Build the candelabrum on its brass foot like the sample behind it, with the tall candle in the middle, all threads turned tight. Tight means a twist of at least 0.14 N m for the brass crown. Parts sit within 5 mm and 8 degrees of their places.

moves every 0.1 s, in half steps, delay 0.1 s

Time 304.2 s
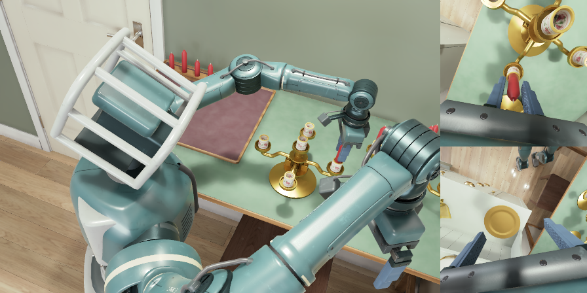C545 R562644339500600501480499598110e506625304 L596718460499600500508500600033e526669485

L500494500
L500480500
L497454500
L499426502
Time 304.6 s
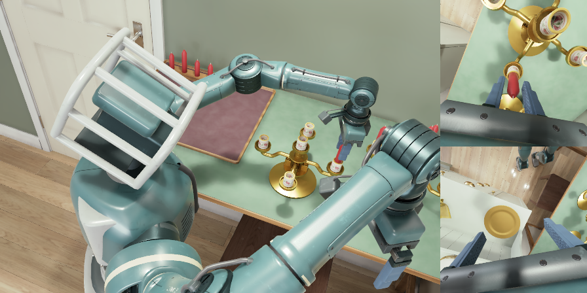C545 R562644339500600501480499598110e506625304 L596715460499600500508500600033e526668485

L488412516e490456494
L472418542e473454524
L452440570500500500503
L442470587
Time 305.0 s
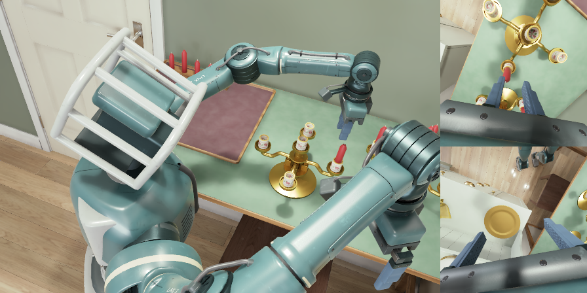C545 R562644338500600501480499598110e506625304 L592699465499600500508500600033e523660485

L438494595
L437508594
L438518592e433510580
L437522594e428512573
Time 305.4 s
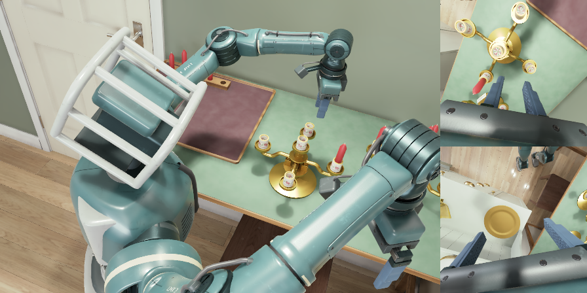C545 R562644339500600501480499598110e506625304 L579698484499600500508500600036e511660503

L438526592e429518566
L438530592e429524560
L439530590500500500500
L438528592
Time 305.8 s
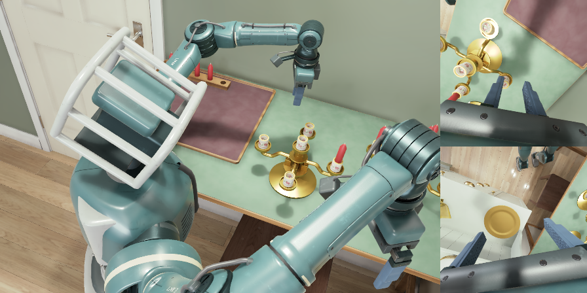C545 R562644339500600501480499598110e506625304 L566703504499600500508500600036e496663517

L437528591
L438530592
L438530592
L439530590
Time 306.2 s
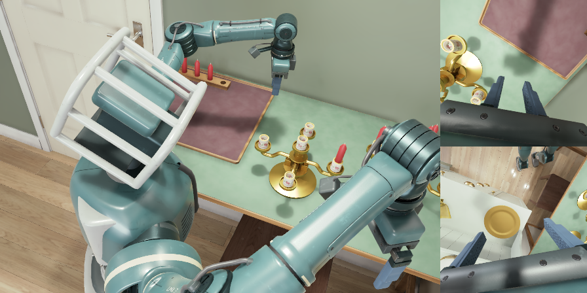C545 R562644339500600501480499598110e506625304 L552709523500600500508500600036e481670526

L438530589
L438530592e440518514
L438528592e445518511
L439528590
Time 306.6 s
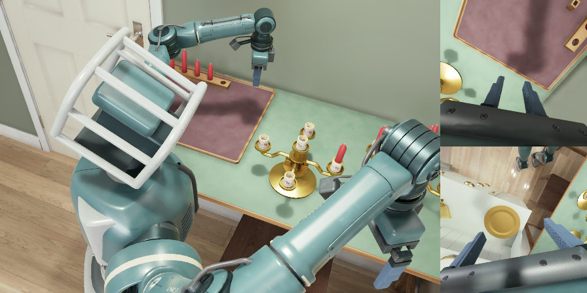C545 R562644339500600501480499598110e506625304 L539715542500600500508500600036e468676530

L439530590500500500500
L438530592
L438528592
L439528590
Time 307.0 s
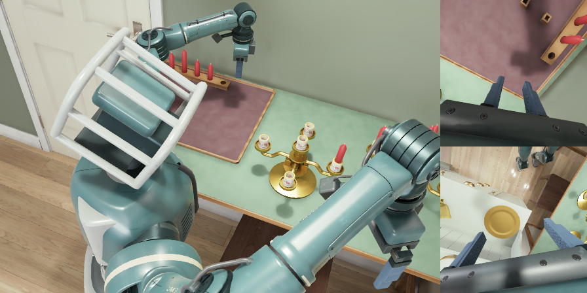C545 R562644339500600501480499598110e506625304 L528721559500600500508500600036e459680532

L439530590
L439530590501500498500
L438528589
L443526583
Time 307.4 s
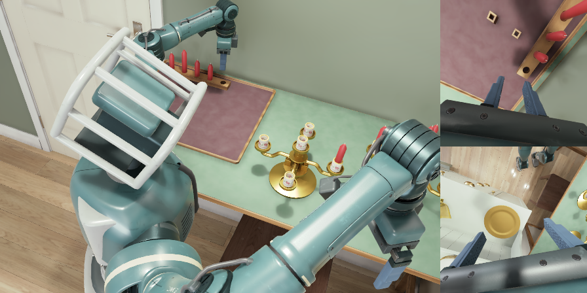C545 R562644339500600501480499598110e506625304 L513728580501600500508500600036e455683532

L455520567
L469514547
L485508527
hold
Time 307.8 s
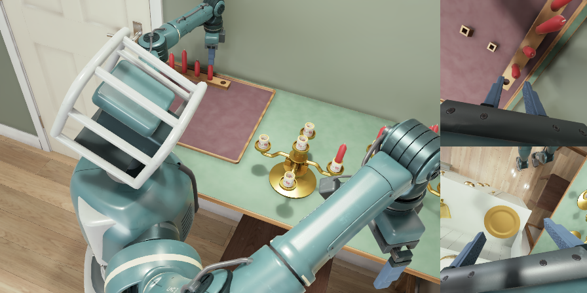C545 R562644339500600501480499598110e506625304 L504732592501600500508500600036e459683532

L500500503
hold
hold
L501508498
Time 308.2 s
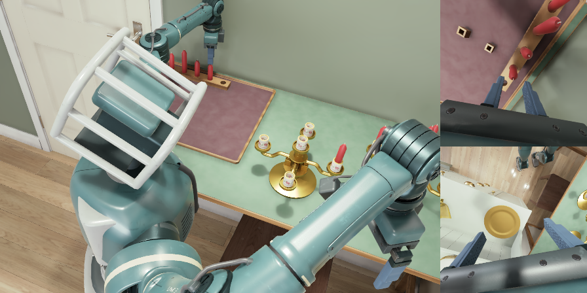C545 R562644339500600501480499598110e506625304 L504732593501600501508499600036e460683532

L500518500
L500534500
L500546500
L499554502
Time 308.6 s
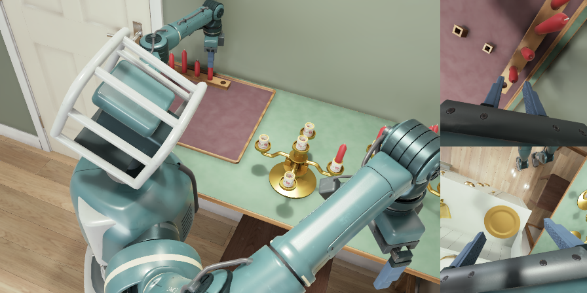C545 R562644339500600501480499598110e506625304 L504737593501600501508499600036e459684532

L497552500
L498540499e503502500
L500524500
L502510501
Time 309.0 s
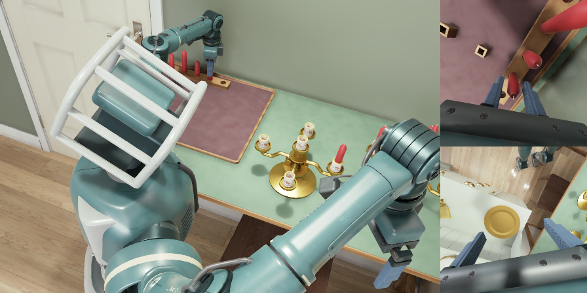C545 R562644339500600501480499598110e506624304 L504746593500600500508500600036e459686532

L500504500
hold
L500500500500500500478
hold
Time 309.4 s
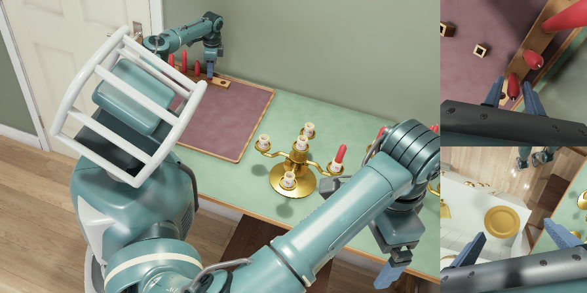C545 R562644339500600501480499598110e506624304 L504747593501600501508499600036e460685532

hold
hold
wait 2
L500498500
L500486500
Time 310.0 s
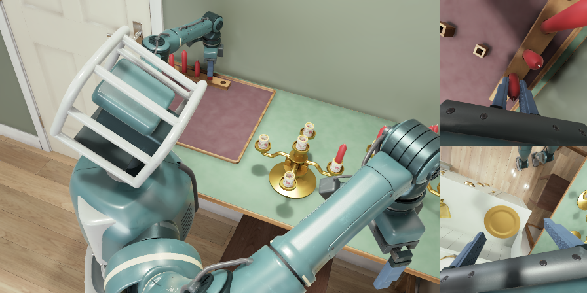C545 R562644339500600501480499598110e506624304 L504747593501600501508499600019e460685532

L500472500
L500458497
L502446494
L508428478
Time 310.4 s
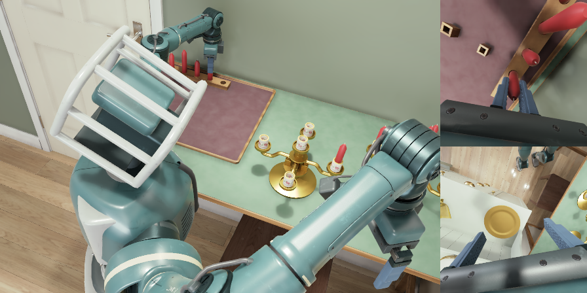C545 R562644339500600501480499598110e506624304 L504744593501600501508499600019e459684532

L517418456
L525422432
L530434414
L533448404
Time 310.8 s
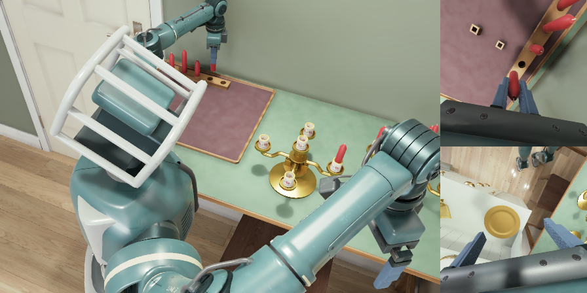C545 R562644339500600501480499598110e506624304 L506728587501600501508499600019e454683532

L537458400
L538466395
L540472394
L540478394
